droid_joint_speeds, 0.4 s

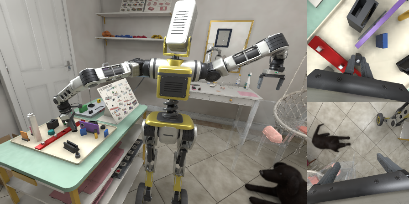R joints 29 129 -54 84 -54 78 143, 192 -649 339, 0 0 -100, 0 100 0, 110. L joints 98 139 -130 65 -72 66 -146, -101 628 36, 7 -19 -98, -93 -37 1, 18. Torso joints 444. Base. Camera -814 18 560, 92 11 -37, 13 -99 4

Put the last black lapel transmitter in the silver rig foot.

[0.00, 0.00, 0.00, 0.00, 0.00, 0.00, 0.00, 0.00, -0.06, 0.01, 0.05, 0.05, 0.02, 0.01, 0.02, 1.00, 0.000, 0.000, 0.000, 0.000]
